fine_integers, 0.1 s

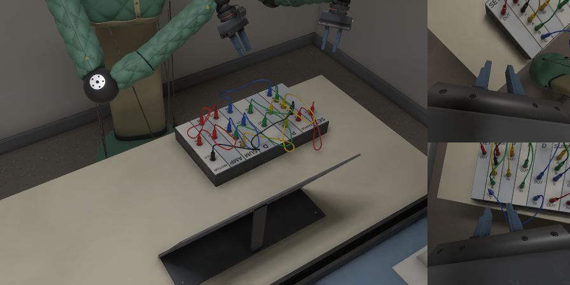R 430 406 1039, 42 37 -83, 66 -76 0, 29. L 456 717 1023, 34 -24 -91, -57 -82 0, 29. Camera 1775 9 1938, -70 15 -70, 21 98 0
42990,40595,103902,-26428,-9867,-8126,2944,45605,71724,102303,28104,-8875,6186,2949

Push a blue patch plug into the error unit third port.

44153,35721,104623,-27063,-10135,-6955,2944,45601,71583,102409,28112,-8881,6175,2949
